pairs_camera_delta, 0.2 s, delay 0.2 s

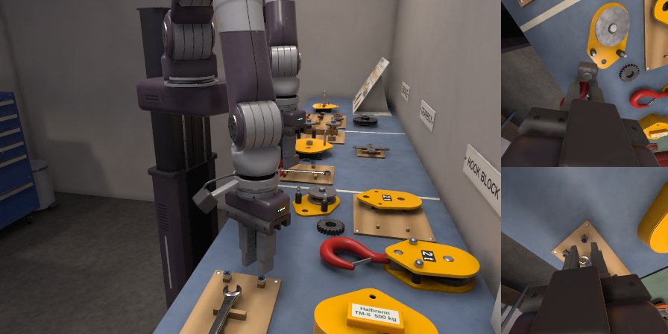R 11 151 590, 2 94 34, 71 22 -67, 25. L 77 -14 856, 3 94 35, 68 24 -69, 20. Base. Camera 1301, -2 -94 -34

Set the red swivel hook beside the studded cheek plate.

R: position x=+0 y=+0 z=+0 | L: position x=-11 y=+44 z=+0 rotation rx=-0.9 ry=-3.1 rz=-0.5 grip=-20 | base forward=+0 left=+0 turn_left=+0.0
